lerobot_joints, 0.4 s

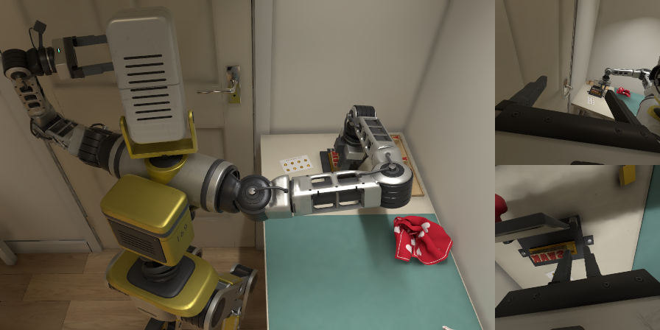R joints 114 69 -121 99 -76 80 91, 422 -357 61, -4 11 -99, -91 -42 -1, 23. L joints 40 65 56 133 -56 88 17, 215 267 444, 70 -71 -7, -71 -69 -12, 110. Torso joints 315. Base. Camera -474 -446 974, 63 29 -72, 40 -92 -2
{"right_j1.pos": 114.3, "right_j2.pos": 68.6, "right_j3.pos": -120.7, "right_j4.pos": 98.7, "right_j5.pos": -75.6, "right_j6.pos": 80.2, "right_j7.pos": 91.0, "right_grip.pos": 21, "left_j1.pos": 39.6, "left_j2.pos": 65.1, "left_j3.pos": 56.2, "left_j4.pos": 132.6, "left_j5.pos": -56.4, "left_j6.pos": 88.1, "left_j7.pos": 17.4, "left_grip.pos": 100, "t1.pos": 314.6, "forward.pos": 0.0, "left.pos": 0.0, "turn_left.pos": 0.0}

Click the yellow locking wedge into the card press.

{"right_j1.pos": 119.0, "right_j2.pos": 76.5, "right_j3.pos": -116.1, "right_j4.pos": 103.5, "right_j5.pos": -79.8, "right_j6.pos": 81.8, "right_j7.pos": 69.8, "right_grip.pos": 31, "left_j1.pos": 39.6, "left_j2.pos": 65.1, "left_j3.pos": 56.2, "left_j4.pos": 132.6, "left_j5.pos": -56.4, "left_j6.pos": 88.0, "left_j7.pos": 17.4, "left_grip.pos": 100, "t1.pos": 314.6, "forward.pos": -0.1, "left.pos": 0.0, "turn_left.pos": 0.0}
